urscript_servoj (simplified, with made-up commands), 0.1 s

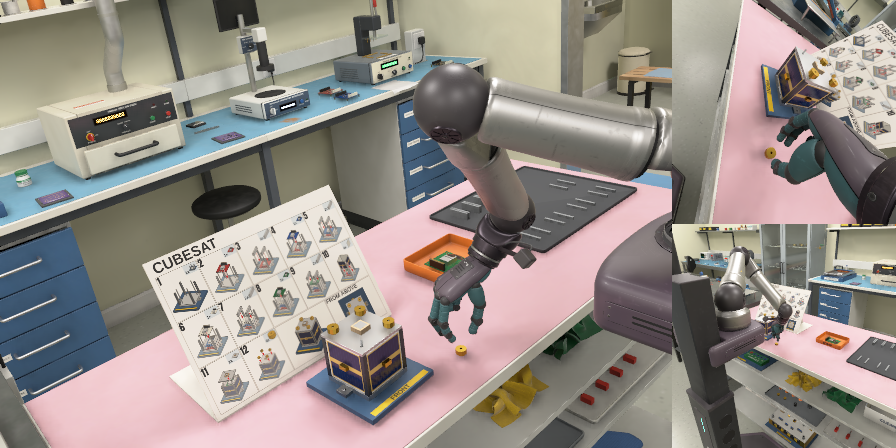R joints -43 71 -46 120 -59 -72 32, 421 106 911, -1 0 -100, 48 88 0, 28, tips 15 26 124, 23 68 125, 6 69 125, -10 41 66, -21 39 60. Torso joints 844. Base. Camera -223 833 1585, 73 -55 -41, -64 -75 -14
servoj([-0.7452, 1.2316, -0.8034, 2.0980, -1.0263, -1.2546, 0.5592])
rq_move(181)
set_thumb([0.015, 0.026, 0.124])
set_index([0.023, 0.068, 0.125])
set_middle([0.006, 0.069, 0.125])
set_ring([-0.010, 0.041, 0.066])
set_little([-0.021, 0.039, 0.060])
set_torso([0.844])
set_base([0.000, 0.000, 0.0000])

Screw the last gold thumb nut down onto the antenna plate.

servoj([-0.7386, 1.2465, -0.8052, 2.0757, -1.0550, -1.2718, 0.5367])
rq_move(180)
set_index([0.024, 0.068, 0.125])
set_ring([-0.010, 0.040, 0.065])
